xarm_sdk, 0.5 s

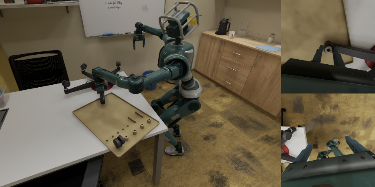R 368 -401 232, 1 0 -100, -70 -72 -1, 110. L 557 299 73, 1 0 -100, 33 -94 0, 32. Base. Camera 168 1187 733, 10 -82 -56, -99 -11 -1
right.set_servo_cartesian([367.6, -401.0, 232.1, -179.7, -0.5, -44.2])
right.set_gripper_position(850)
left.set_servo_cartesian([557.2, 299.1, 73.1, 179.8, -0.4, 19.4])
left.set_gripper_position(250)
base.move(0.0, 0.0, 0.0)

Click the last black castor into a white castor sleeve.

right.set_servo_cartesian([367.9, -401.0, 232.1, -179.7, -0.4, -44.2])
left.set_servo_cartesian([534.9, 338.0, 112.4, 179.7, 0.0, 33.3])
left.set_gripper_position(275)
base.move(0.1, -0.1, 0.0)
